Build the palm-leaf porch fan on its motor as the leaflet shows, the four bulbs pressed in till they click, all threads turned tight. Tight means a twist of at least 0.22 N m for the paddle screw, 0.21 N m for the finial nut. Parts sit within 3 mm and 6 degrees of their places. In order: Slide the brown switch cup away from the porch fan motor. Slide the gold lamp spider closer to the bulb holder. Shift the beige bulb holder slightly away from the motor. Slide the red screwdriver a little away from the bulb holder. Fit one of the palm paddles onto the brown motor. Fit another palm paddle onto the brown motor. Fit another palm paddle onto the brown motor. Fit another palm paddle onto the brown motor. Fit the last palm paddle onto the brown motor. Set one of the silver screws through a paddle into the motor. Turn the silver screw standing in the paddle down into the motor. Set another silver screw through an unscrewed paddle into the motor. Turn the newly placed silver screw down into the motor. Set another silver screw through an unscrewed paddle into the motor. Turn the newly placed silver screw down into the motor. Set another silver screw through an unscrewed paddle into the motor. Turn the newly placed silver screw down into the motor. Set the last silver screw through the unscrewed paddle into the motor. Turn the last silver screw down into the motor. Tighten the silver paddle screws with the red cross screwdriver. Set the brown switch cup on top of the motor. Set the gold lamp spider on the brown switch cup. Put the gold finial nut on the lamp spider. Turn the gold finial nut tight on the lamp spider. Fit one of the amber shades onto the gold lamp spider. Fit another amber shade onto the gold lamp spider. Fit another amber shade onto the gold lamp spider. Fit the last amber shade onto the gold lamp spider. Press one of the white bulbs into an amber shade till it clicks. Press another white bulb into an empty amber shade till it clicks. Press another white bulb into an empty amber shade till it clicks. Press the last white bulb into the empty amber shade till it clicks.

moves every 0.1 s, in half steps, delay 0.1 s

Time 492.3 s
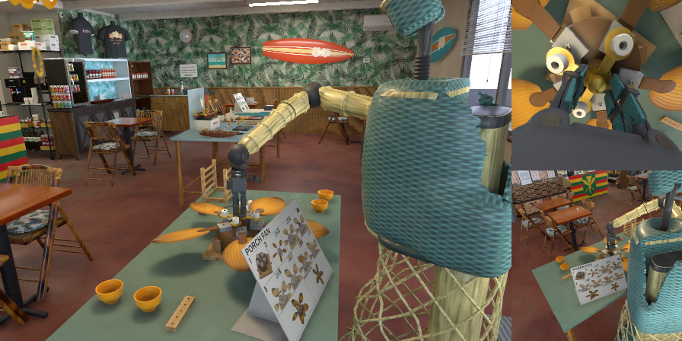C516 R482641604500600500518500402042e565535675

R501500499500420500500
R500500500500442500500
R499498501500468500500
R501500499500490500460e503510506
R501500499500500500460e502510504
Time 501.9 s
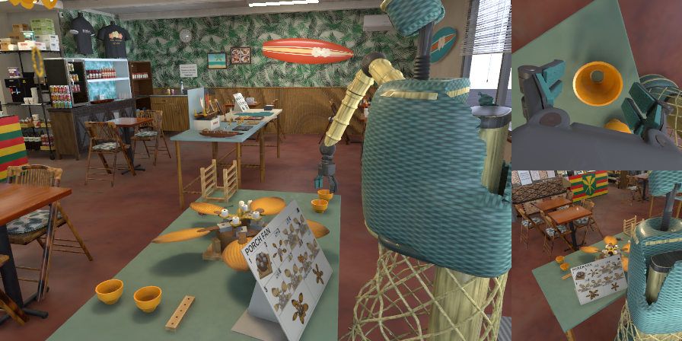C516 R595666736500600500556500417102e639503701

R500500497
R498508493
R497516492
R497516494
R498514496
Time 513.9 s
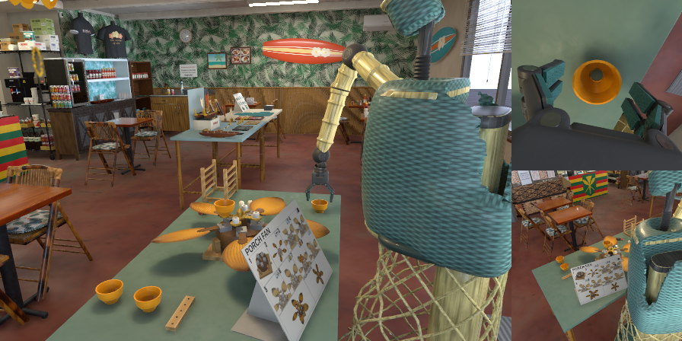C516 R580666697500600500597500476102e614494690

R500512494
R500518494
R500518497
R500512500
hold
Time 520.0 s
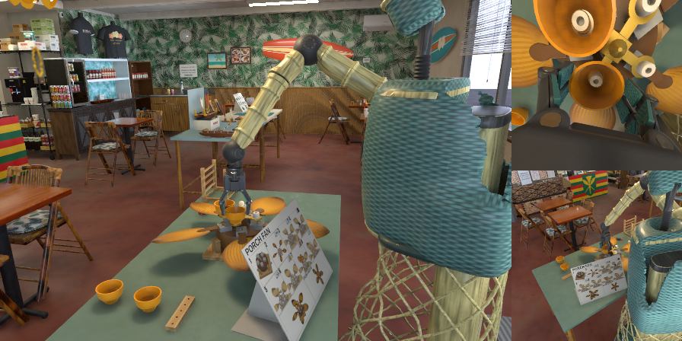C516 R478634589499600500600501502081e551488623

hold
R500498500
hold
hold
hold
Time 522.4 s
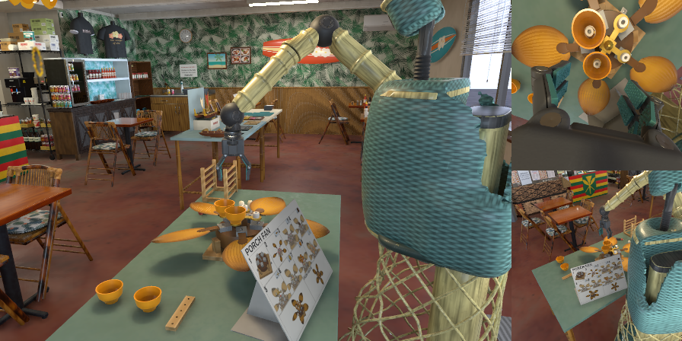C516 R478600589499600499600501502089e567471627

B500500502
B500500508
B500500517
B500500526
R500502497 B500500535
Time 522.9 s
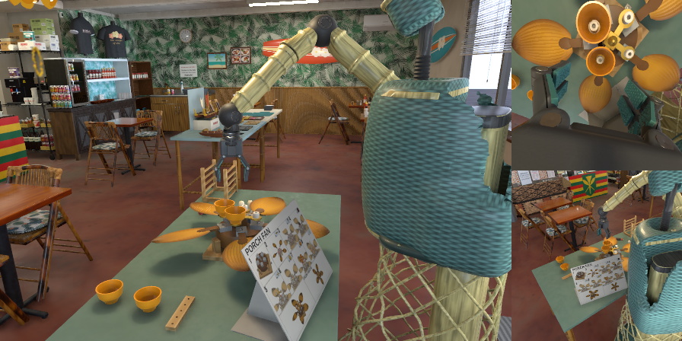C516 R476600582499600499600501507089e562471624

R500500497 B500500544
R500500497 B500500551
R500500497 B500500558
R500500497 B500500564
B500500569
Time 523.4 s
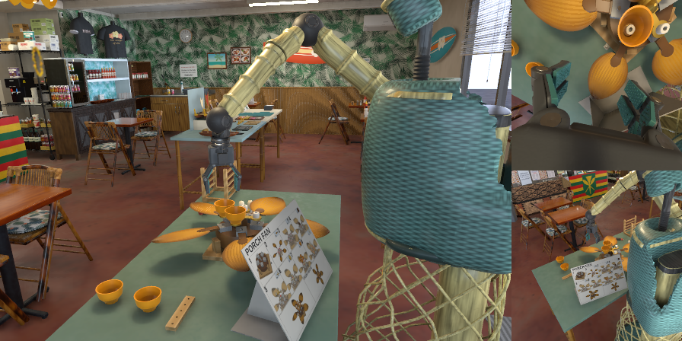C516 R468601548499600499596501527089e544471607

B500500574
B500500577
R500500497 B500500579
B500500581
B500500581
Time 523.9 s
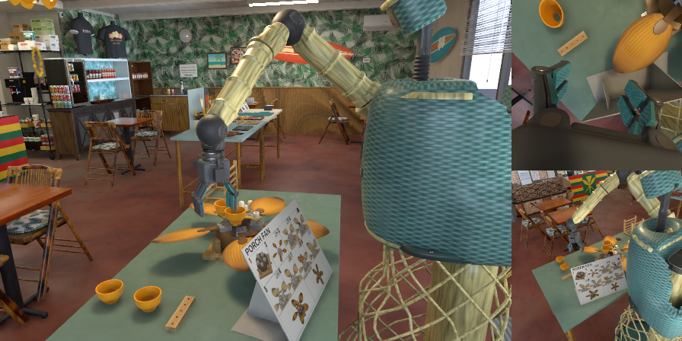C516 R470601499500600499584501554089e526471578

B500500580
B500500578
B500500575
B500500572
B500500567
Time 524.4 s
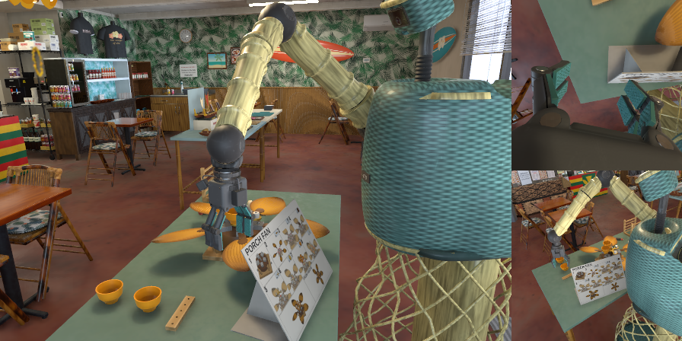C516 R486601453500600499565501576089e516471544

B500500561
B500500554
R500498503 B500500548
B500500540
R499500501 B500500531
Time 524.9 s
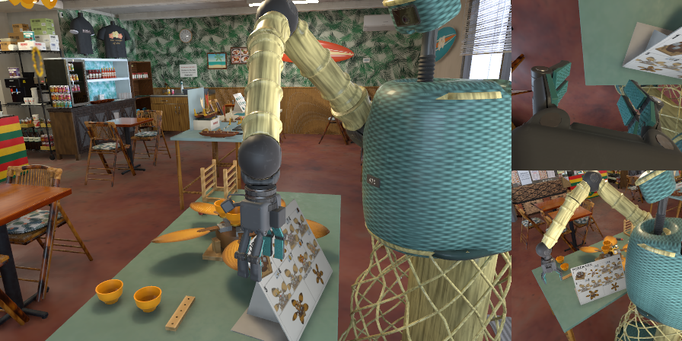C516 R504600426500600499549501587089e516471521

R499500501 B500500522
B500500513
R499500504
hold
hold
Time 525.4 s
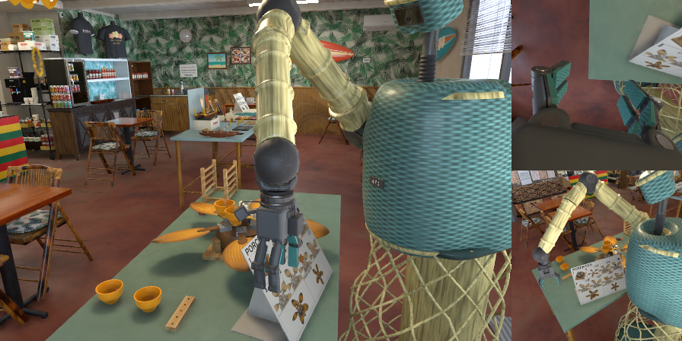C516 R508601420500600499545501589089e516471516

hold
hold
R485498510500500500513
R465500525
R442512544
R424526558e456516544
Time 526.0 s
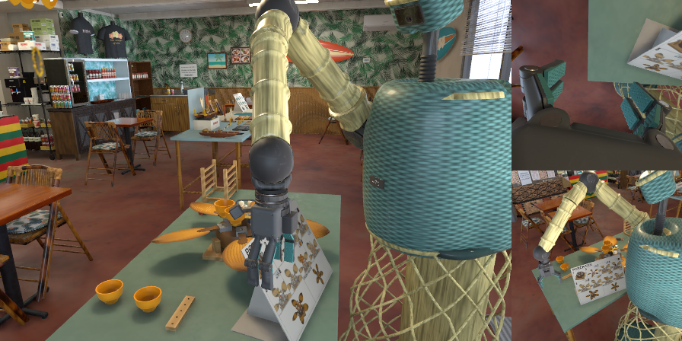C516 R503601424500600499545501589102e513471521

R413534564e448524550
R409538568e451526550
R408538570e454526550
R409538568e455528548
R407536567e456530550
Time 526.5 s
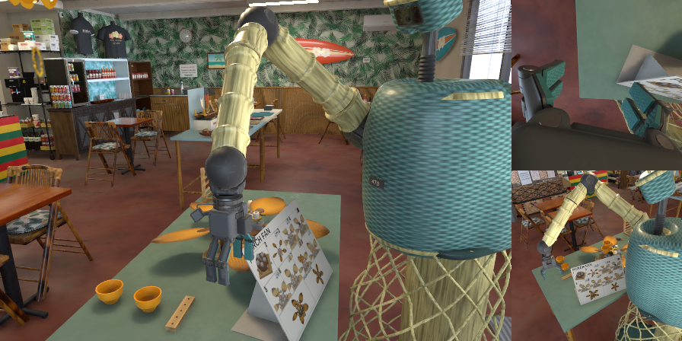C516 R479611442501600499545501589102e499478535

R406538568e458534548
R406538568e461534548
R408538570e461538548
R406536568e462538549
R407536567501500501500e463542545
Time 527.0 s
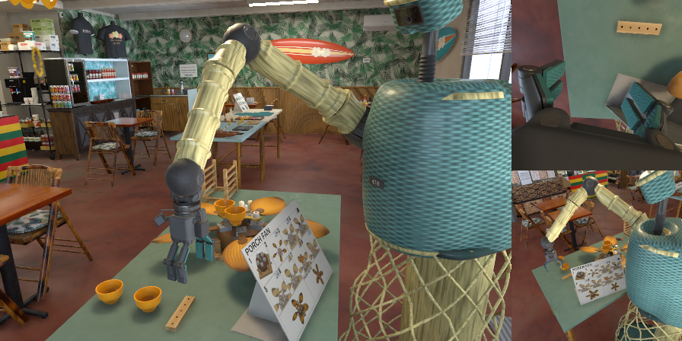C516 R453621461501600499545501589102e487489549

R406538568e466544545
R409538568e468546544
R409538568e469548542
R407536567e472548539
R406538568e473552538
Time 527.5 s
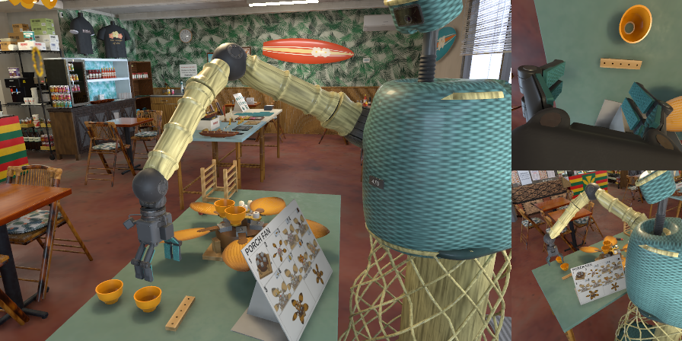C516 R427632480501600500545500589102e478503561

R406538568e474554536
R409538568e476556532
R409536568500500503500e477558528
R409538565e480562525
R409542565e478570518
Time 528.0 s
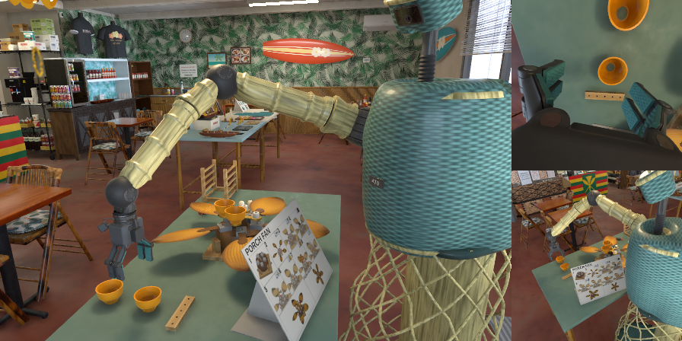C516 R402642499501600500545500589102e471519570

R412548562e481574512
R416556561e480584506
R432568549e486584498
R452572534e488580492
R475558515
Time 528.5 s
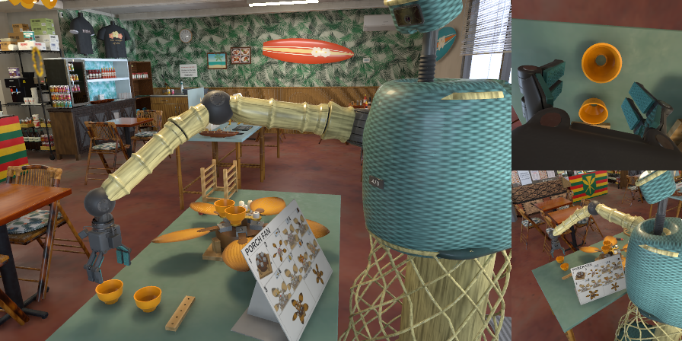C516 R380658516501600500545500589102e467542571

R493538502
R501516496
hold
hold
hold
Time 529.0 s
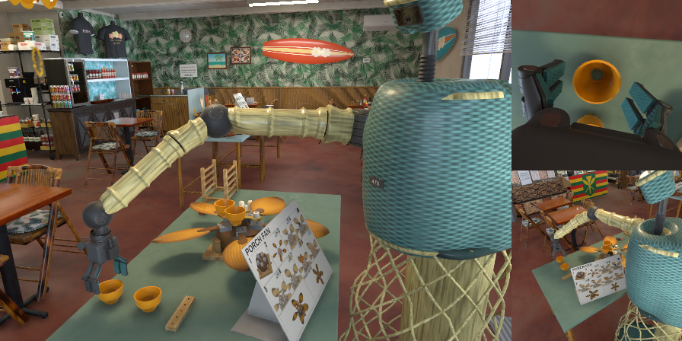C516 R378665517500600500545500589102e466546570

hold
hold
R503498497
R501498496
hold
R501498499
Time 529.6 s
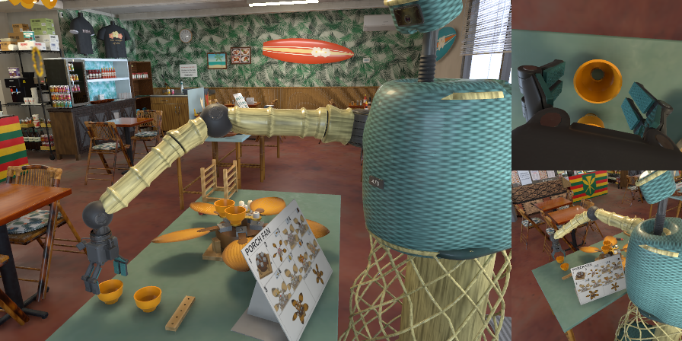C516 R378665516500600500545500589102e466546570

hold
hold
R504510501501500501500
R506520503
R504524501
R503520500
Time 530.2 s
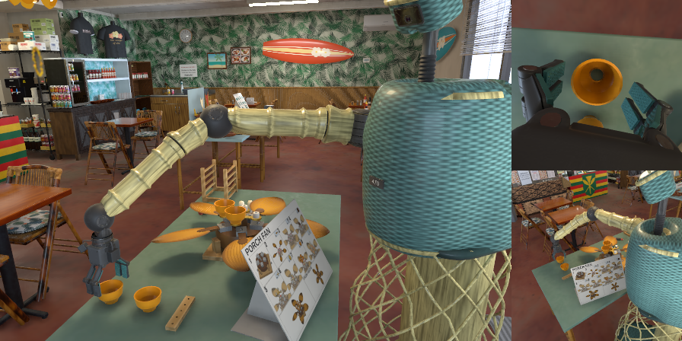C516 R378668517499600500545500589102e466547569

R503512500
hold
hold
R500500500500500500478
hold
hold
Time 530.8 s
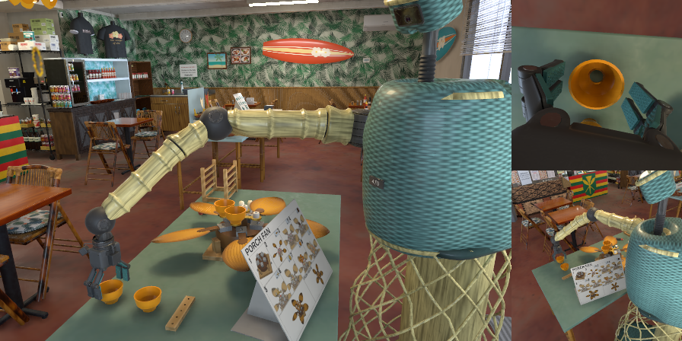C516 R379670517500600500545500589094e466549569

hold
R501498499
hold
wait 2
R500498500500500500521
hold
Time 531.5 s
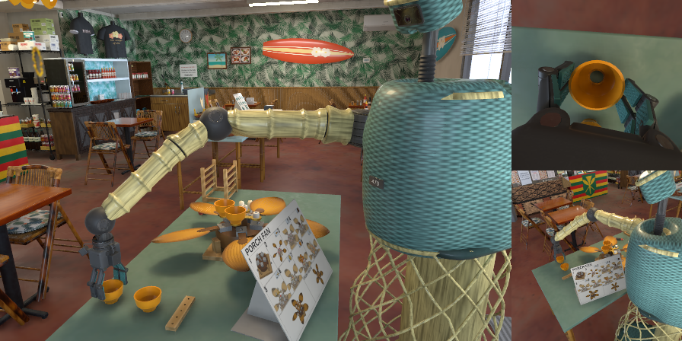C516 R379670517500600500545500589081e466548569

hold
hold
hold
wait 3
R501478499
R501458499
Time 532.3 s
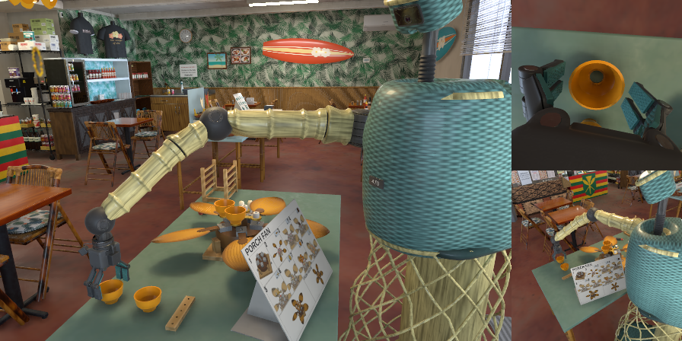C516 R379670517500600500545500589101e466547569

R501456499
R501472501
R500500500
R500518500e497518500
R500516500
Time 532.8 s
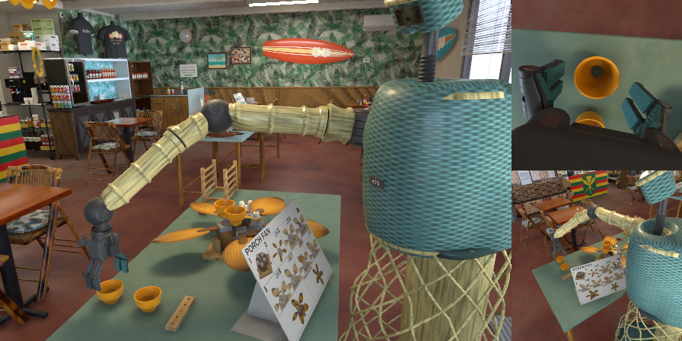C516 R379663517500600500545500589101e466544570

R500504500
hold
hold
R501508499
R501518499
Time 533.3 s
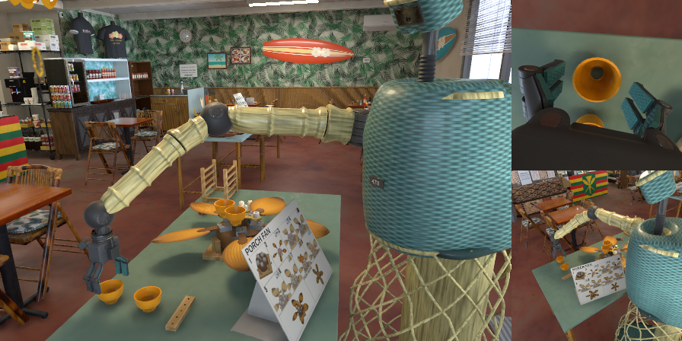C516 R379665517500600500545500589101e466545570

R501522499
R501520499
R503514500
hold
hold
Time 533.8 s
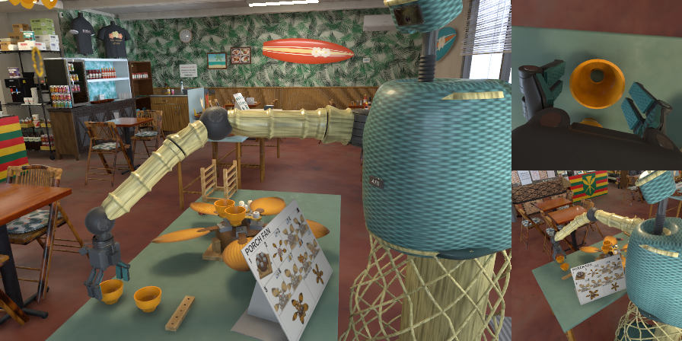C516 R379670517500600500545500589102e466548569

R500498500500500500478
hold
hold
hold
hold
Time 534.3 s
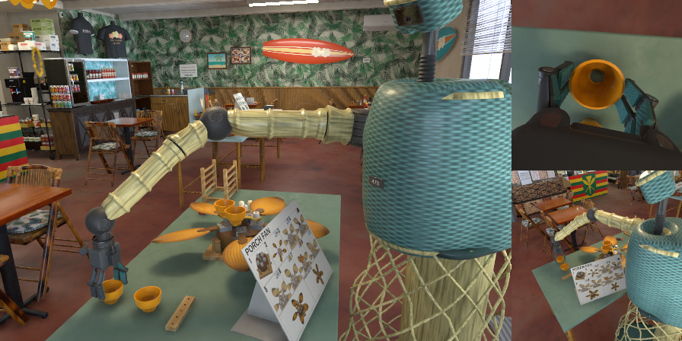C516 R379670517500600500545500589080e466548569

hold
hold
hold
R500500500
hold
hold
R500500500500500500522
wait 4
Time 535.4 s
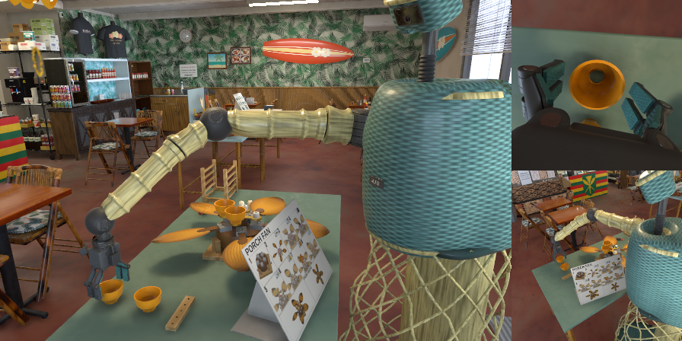C516 R379670517500600500545500589102e466549569

hold
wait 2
R501478499
R501458499
R501456499
R503474500
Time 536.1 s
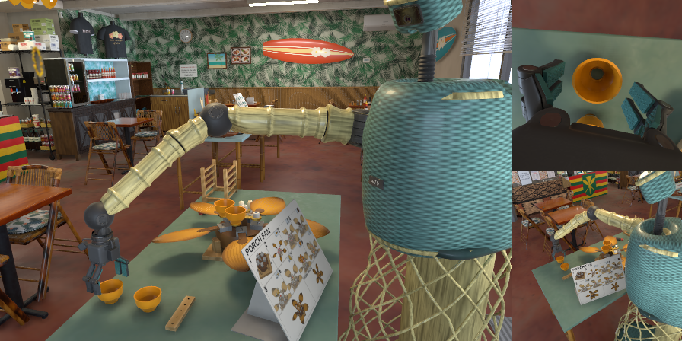C516 R379663517499600500545500589102e467543570

R500500500
R499518501
R500516500
hold
hold
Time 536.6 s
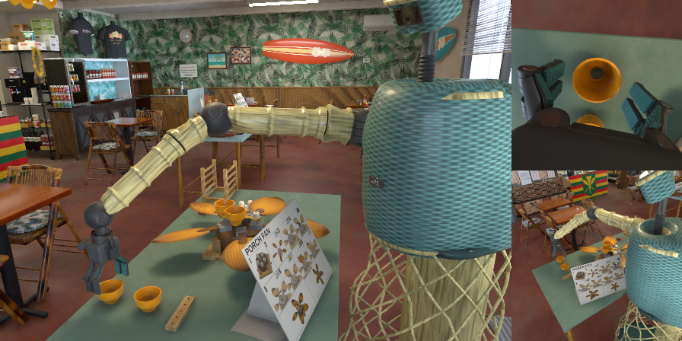C516 R379665517500600500545500589102e466545569

hold
R500508500e500510506
R500518500
R501522501
R501520499
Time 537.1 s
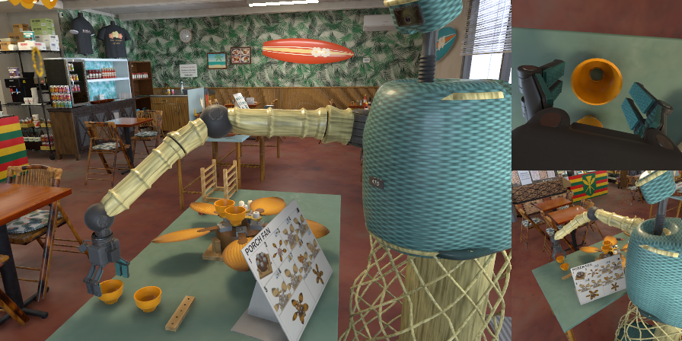C516 R378668517500600500545500589102e466547570

R501514499
hold
R500498500
R500498500500500500477
hold
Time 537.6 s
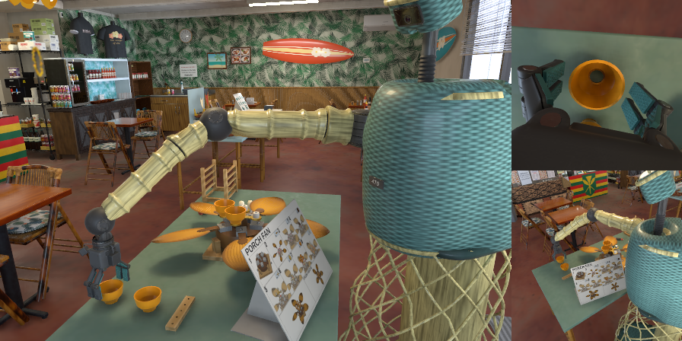C516 R379670517500600500545500589099e466549569

R501498499
hold
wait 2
R500498500500500500522
R501500499
hold
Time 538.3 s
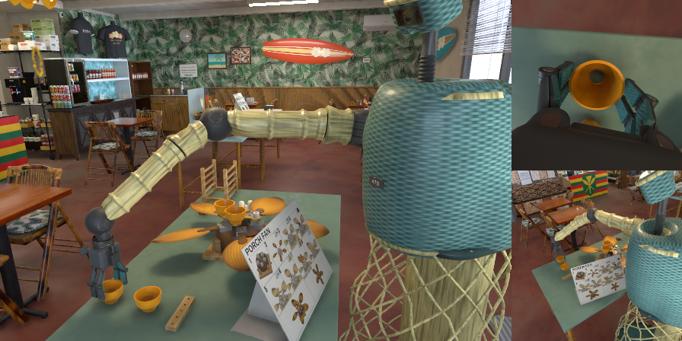C516 R379670517500600500545500589085e466549569

hold
hold
hold
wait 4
R500478500
R500458500
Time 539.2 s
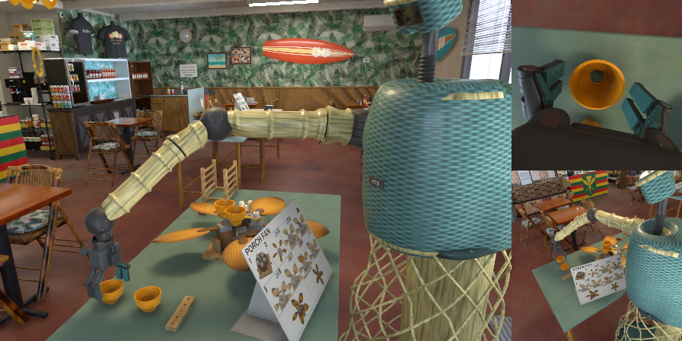C516 R379669517500600500545500589102e466548569

R500456500
R503472500
R500498500
R500518500
R500518500
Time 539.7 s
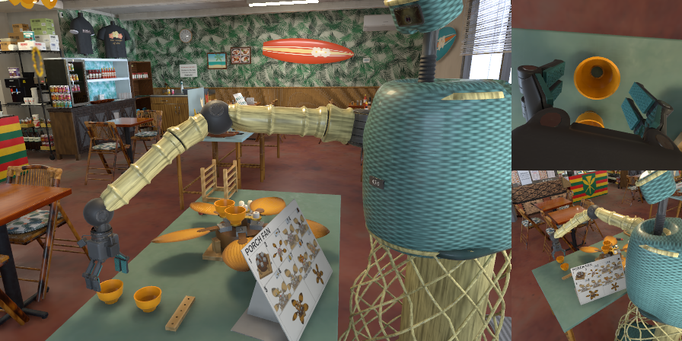C516 R379664517500600500545500589102e466544570

hold
hold
hold
R503508500
R503516500
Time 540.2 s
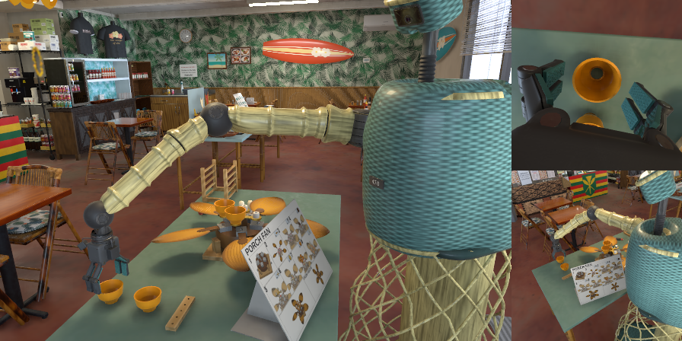C516 R379666517500600500545500589102e466545569

R503522500
R501520499e500516500
R501512499e500512503
Re499506501
hold
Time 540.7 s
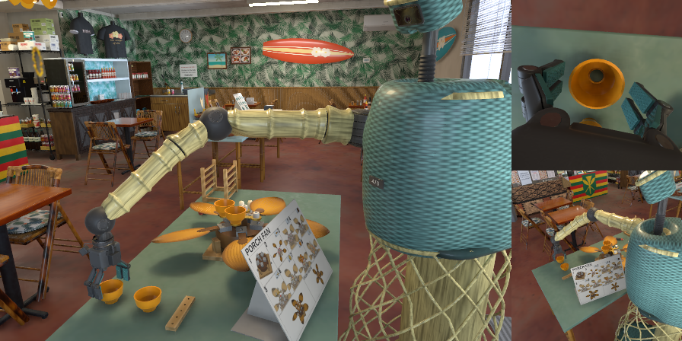C516 R379670517500600500545500589102e466549569

R500498500500500500478
hold
hold
hold
hold
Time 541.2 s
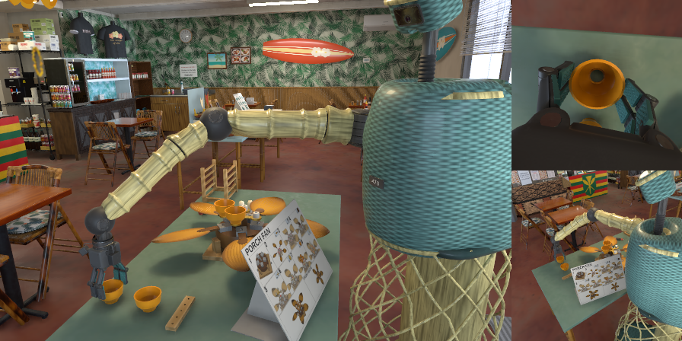C516 R379670517500600500545500589080e466549569

hold
R501498499501500501521
hold
hold
hold
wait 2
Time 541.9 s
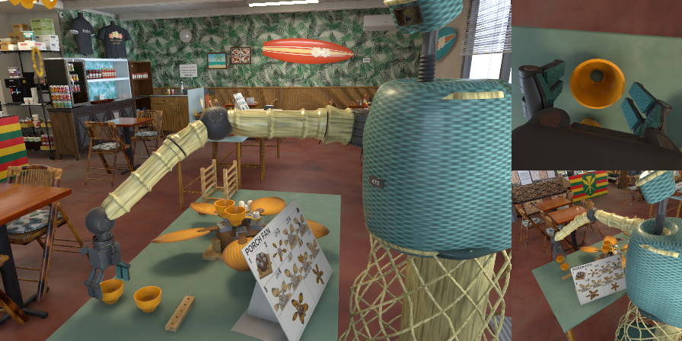C516 R379670517500600501545499589102e466548569

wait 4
R500478500
R500458500
R500456500
R501472499
R500500500
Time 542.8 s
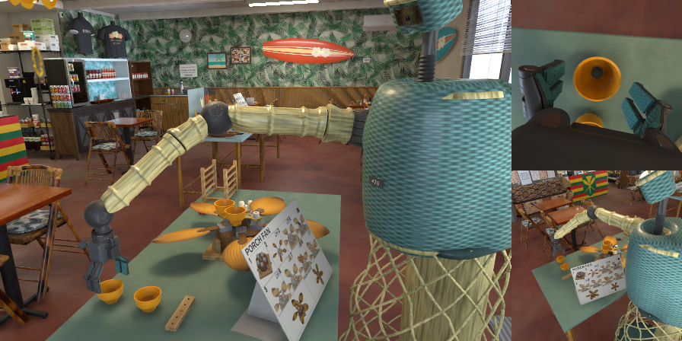C516 R379662517499600501545500589102e467542570

R500520500
R500518500
hold
hold
hold
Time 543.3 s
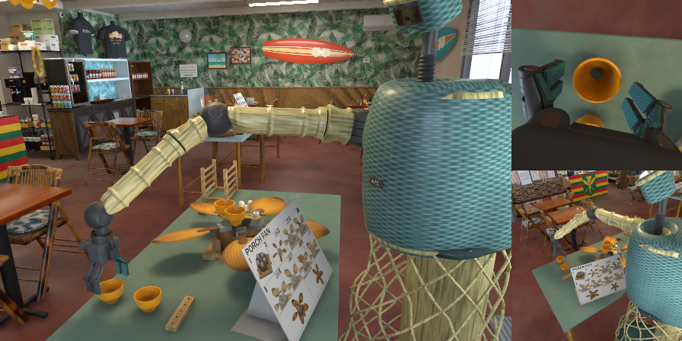C516 R379665517500600501545499589102e466545569

R501508501497500500500
R501516501
R501522501
R501520499
R501512499
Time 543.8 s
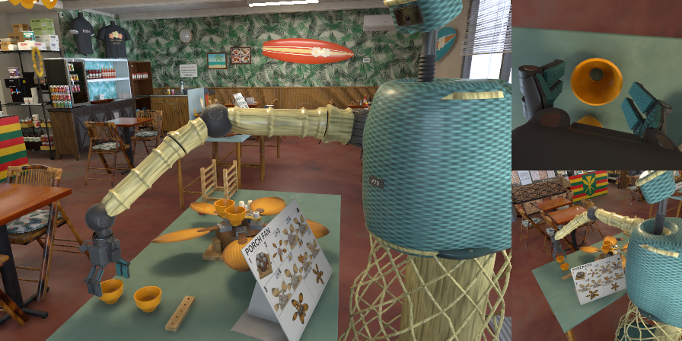C516 R379669517500600499545501589102e466547569

hold
hold
R500500500500500500478
hold
hold
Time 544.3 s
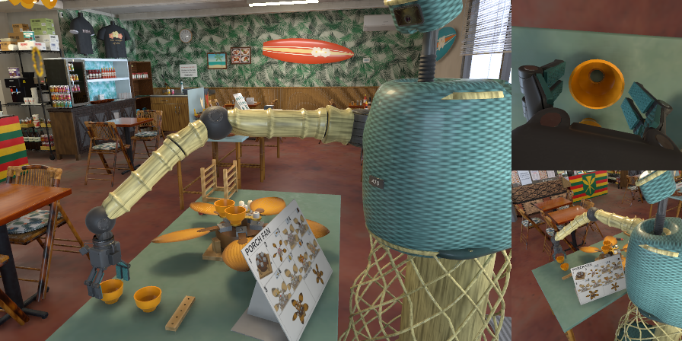C516 R379670517500600499545501589089e466548569

hold
hold
hold
R501498499500500500522
hold
hold
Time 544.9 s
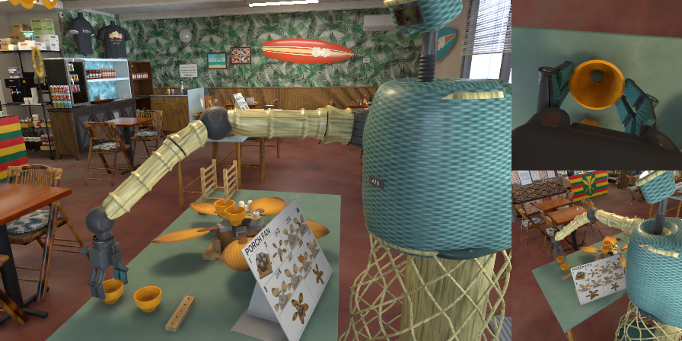C516 R379670517500600499545501589095e466548569

hold
hold
hold
R501500501
hold
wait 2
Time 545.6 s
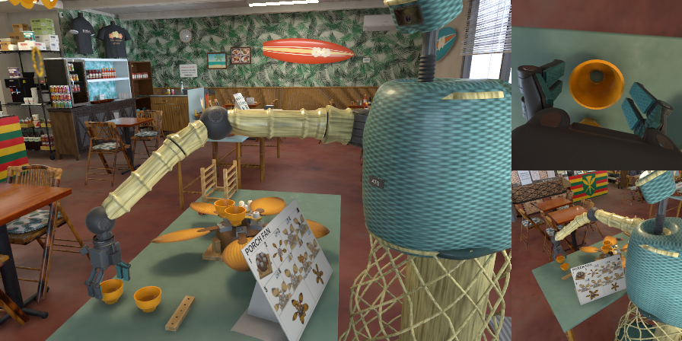C516 R379670517500600499545501589102e466548569

R501498499500500500475
hold
hold
hold
hold
hold
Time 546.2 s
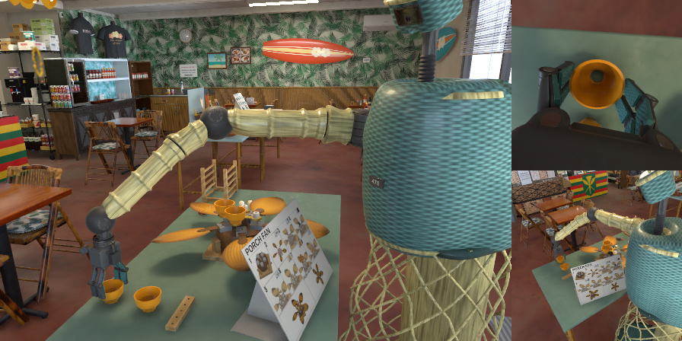C516 R379670517500600499545501589080e466548569

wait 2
R500480500e502488510
R501458501e503470517
R506428505e506442522
R516406512500496500500e508424535
R531392526500492500500e516404556
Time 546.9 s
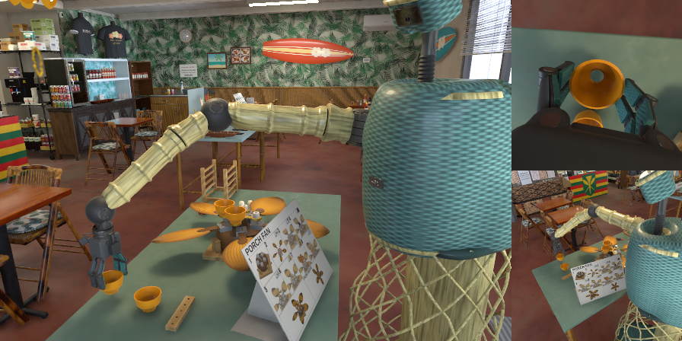C516 R380656519499600499544501590080e467536575

R545394542500490500500e522400573
R560404559501490499500e530404585
R570418568501488499500
R578436575500488497500
R585448579500488497500e547432599
